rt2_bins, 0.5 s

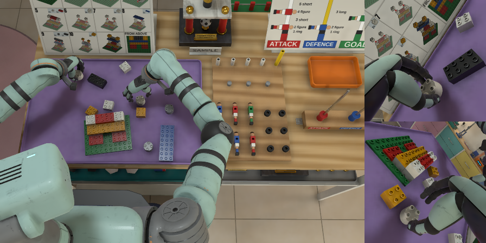R 513 -85 856, 0 0 -100, -24 97 0, 44, tips 13 11 104, 20 68 105, 5 67 105. L 600 140 851, 0 0 -100, -96 27 0, 25, tips 13 -20 104, 20 -57 105, 5 -58 105. Base. Camera 19 -237 1949, 35 0 -94, 1 -100 0

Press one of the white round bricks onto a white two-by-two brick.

0 128 128 128 128 128 128 115 128 128 128 128 128 128 128 128 128 44 96 155 133 127 179 223 128 124 126 128 129 128 128 129 128 128 128 128
